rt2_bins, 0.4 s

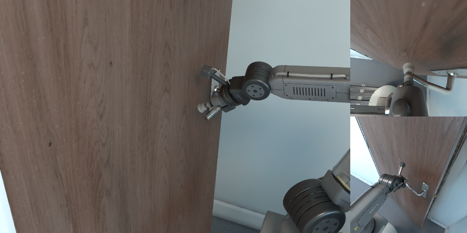R 408 -158 1048, 72 -2 -69, 25 -92 29, 40. Base. Camera 59 981 2048, 26 -71 -66, -93 -36 2

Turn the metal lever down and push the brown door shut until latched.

0 140 112 92 141 116 117 0 128 128 128
